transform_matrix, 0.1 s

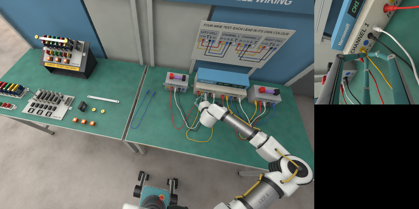R 807 -214 49, 84 0 -54, -54 0 -84, 6, tips 0 -8 199, 9 4 199, -9 4 199. Base. Camera 232 5 889, 47 10 -88, 20 -98 -1
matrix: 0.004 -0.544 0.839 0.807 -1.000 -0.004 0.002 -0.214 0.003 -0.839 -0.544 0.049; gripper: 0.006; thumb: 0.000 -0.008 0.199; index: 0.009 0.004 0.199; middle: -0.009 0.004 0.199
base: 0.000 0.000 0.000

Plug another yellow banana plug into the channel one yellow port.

matrix: 0.001 -0.543 0.840 0.807 -1.000 -0.002 -0.001 -0.214 0.002 -0.839 -0.543 0.049; gripper: 0.000; thumb: 0.000 -0.007 0.198; index: 0.005 0.003 0.198; middle: -0.006 0.004 0.198
